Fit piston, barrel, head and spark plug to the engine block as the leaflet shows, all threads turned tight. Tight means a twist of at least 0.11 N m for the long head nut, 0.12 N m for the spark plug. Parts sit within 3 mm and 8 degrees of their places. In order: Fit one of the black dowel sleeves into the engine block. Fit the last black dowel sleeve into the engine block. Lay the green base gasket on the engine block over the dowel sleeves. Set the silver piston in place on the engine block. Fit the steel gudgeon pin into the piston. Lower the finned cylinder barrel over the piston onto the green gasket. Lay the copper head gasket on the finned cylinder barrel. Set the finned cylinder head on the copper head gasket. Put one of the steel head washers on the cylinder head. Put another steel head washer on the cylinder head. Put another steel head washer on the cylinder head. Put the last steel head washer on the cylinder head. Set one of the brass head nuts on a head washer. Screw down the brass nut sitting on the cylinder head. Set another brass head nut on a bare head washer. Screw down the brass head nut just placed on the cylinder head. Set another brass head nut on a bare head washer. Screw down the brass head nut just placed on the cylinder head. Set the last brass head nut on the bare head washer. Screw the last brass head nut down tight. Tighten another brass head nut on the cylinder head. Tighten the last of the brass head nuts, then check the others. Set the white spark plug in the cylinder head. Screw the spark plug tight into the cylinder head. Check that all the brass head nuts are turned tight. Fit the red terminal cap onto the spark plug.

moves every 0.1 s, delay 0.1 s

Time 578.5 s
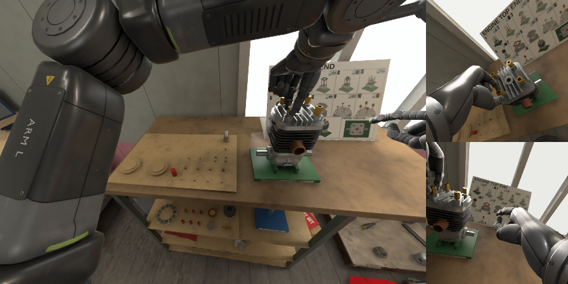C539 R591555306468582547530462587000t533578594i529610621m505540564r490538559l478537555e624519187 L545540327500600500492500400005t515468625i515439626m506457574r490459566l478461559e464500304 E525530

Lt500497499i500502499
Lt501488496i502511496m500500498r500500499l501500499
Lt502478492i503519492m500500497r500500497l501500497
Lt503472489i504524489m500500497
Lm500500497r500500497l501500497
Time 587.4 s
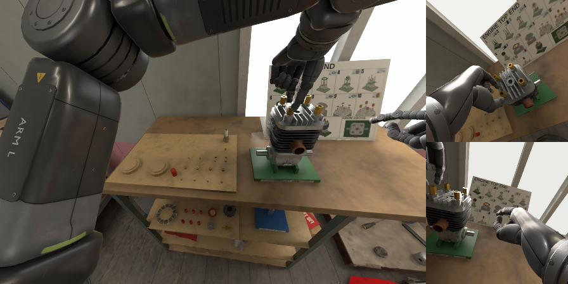C539 R591555306468582547530462587000t533578594i529610621m505540564r490538559l478537555e624519187 L545535327500600500493500400013t515473624i515433626m506456574r490460566l478461559e463499303 E525530

L498500499500473500500
L498500500500478500500
L498501499500483500500
L499507499500490500500
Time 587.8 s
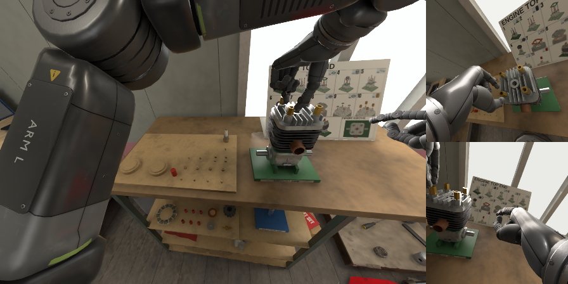C539 R591555306468582547530462587000t533578594i529610621m505540564r490538559l478537555e624519187 L545536327500600500528500404013t515473624i515433626m506456574r490460566l478461559e472497299 E525530

L499512499
L498510500
L498504500
hold
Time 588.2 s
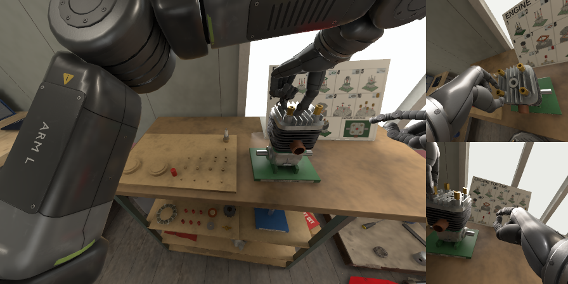C539 R591555306468582547530462587000t533578594i529610621m505540564r490538559l478537555e624519187 L545539327500600500534500406013t515473624i515433626m506456574r490460566l478461559e475499299 E525530

hold
hold
Lt500496500i500505500
hold
Lt500496500i500506500
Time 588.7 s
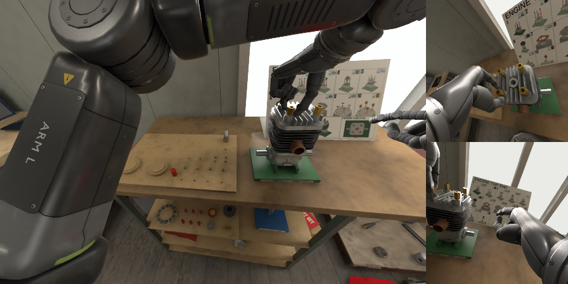C539 R591555306468582547530462587000t533578594i529610621m505540564r490538559l478537555e624519187 L545540327500600500534500406010t515471624i515435626m506456574r490460566l478461559e475499299 E525530

Lt500497500i501506500
Lt500497500i501506500
Lt500497500i501506500
Li500505498
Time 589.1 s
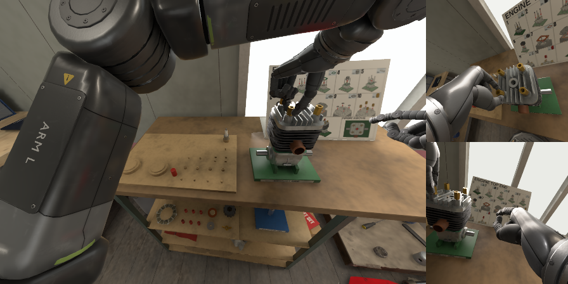C539 R591555306468582547530462587000t533578594i529610621m505540564r490538559l478537555e624519187 L545540327500600500534500406004t515468624i516442627m506456574r490460566l478461559e475499299 E525530

Lt501488496i502514494m500500498r500500498l501499498
Lt502479492i504522490m500500497r500500497
Lt502476490i504524489m500500497l501499497
Li505524489m500500497r500500497
Lt502477491m500500497r500500497l500500498
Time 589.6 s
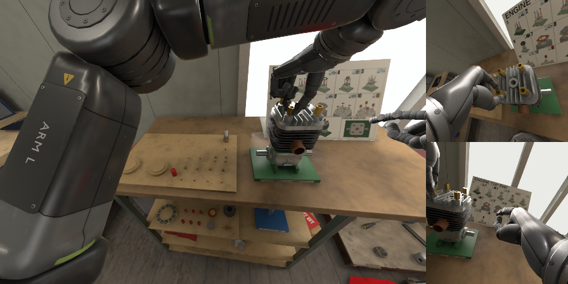C539 R591555306468582547530462587000t533578594i529610621m505540564r490538559l478537555e624519187 L545540327500600500534500406001t516466624i517443625m506456571r490460563l479460557e475499299 E525530

Li504525489m500500497l500500498
Lm500500497r500500497l500500498
hold
Lm500500497r500499497l500499498
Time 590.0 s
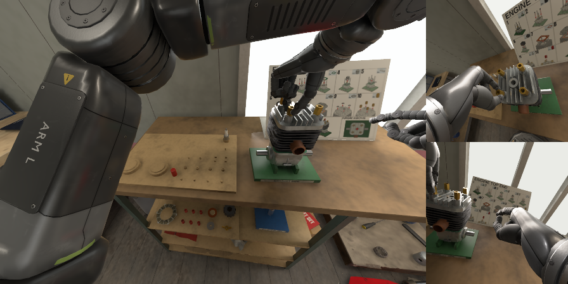C539 R591555306468582547530462587000t533578594i529610621m505540564r490538559l478537555e624519187 L545540327500600500534500406001t516466624i516443626m507456567r490460559l479460554e475499299 E525530

L499498499500503500500
L499498499500507500500m500500497r500499498l500499498e494497499
L498498499500513500500
L498498499500516499500
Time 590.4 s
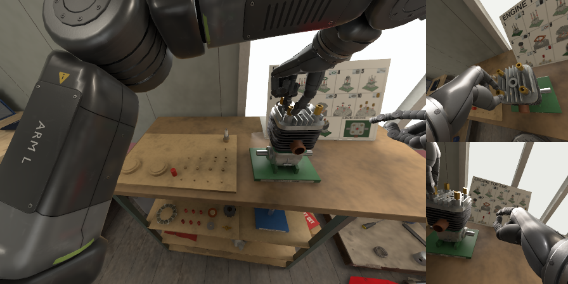C539 R591555306468582547530462587000t533578594i529610621m505540564r490538559l478537555e624519187 L545539327500600500528500404002t516466624i516443626m507456564r490459557l478459552e474498299 E525530

L499498499500517499500i505525488m500499499r500499499
L499499499500516500500
L499499499500513500500
L499498499500509500500t498476490r500499499
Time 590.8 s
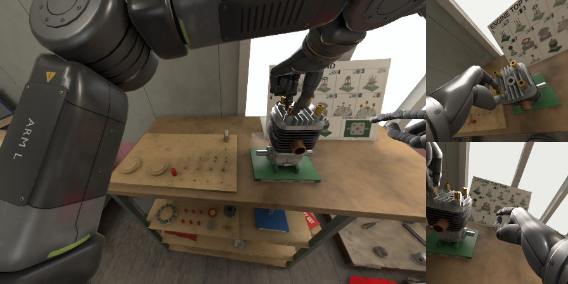C539 R591555306468582547530462587000t533578594i529610621m505540564r490538559l478537555e624519187 L545539327500600501506501400002t519466624i516443626m507455563r490458556l478459551e468499301 E525530

hold
hold
hold
L499498499500504499500t496477491
L499498499500507499500
